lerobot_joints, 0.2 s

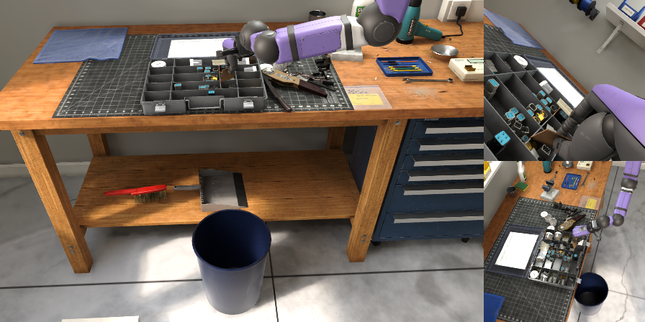R joints 5 -2 87 64 -35 6, 361 -251 1020, 9 -26 -96, 28 -92 28, 0, tips 14 41 121, 17 52 120, 7 32 70, -8 29 64, -17 31 56. Torso joints 577. Camera 376 884 1594, -4 -77 -64, -100 5 0
{"j1.pos": 5.1, "j2.pos": -1.9, "j3.pos": 86.9, "j4.pos": 64.3, "j5.pos": -34.9, "j6.pos": 6.2, "grip.pos": 0, "thumb_x.pos": 14.1, "thumb_y.pos": 40.9, "thumb_z.pos": 121.5, "index_x.pos": 17.3, "index_y.pos": 52.1, "index_z.pos": 119.9, "middle_x.pos": 6.9, "middle_y.pos": 32.4, "middle_z.pos": 70.1, "ring_x.pos": -7.6, "ring_y.pos": 28.6, "ring_z.pos": 64.2, "little_x.pos": -16.9, "little_y.pos": 31.0, "little_z.pos": 56.5, "t1.pos": 577.4}

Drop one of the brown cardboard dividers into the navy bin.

{"j1.pos": 4.3, "j2.pos": -2.8, "j3.pos": 87.6, "j4.pos": 64.0, "j5.pos": -34.4, "j6.pos": 6.7, "grip.pos": 0, "thumb_x.pos": 15.8, "thumb_y.pos": 53.5, "thumb_z.pos": 116.5, "index_x.pos": 18.9, "index_y.pos": 42.0, "index_z.pos": 116.0, "middle_x.pos": 6.9, "middle_y.pos": 32.5, "middle_z.pos": 70.0, "ring_x.pos": -7.8, "ring_y.pos": 28.6, "ring_z.pos": 63.1, "little_x.pos": -16.7, "little_y.pos": 31.2, "little_z.pos": 57.7, "t1.pos": 577.4}
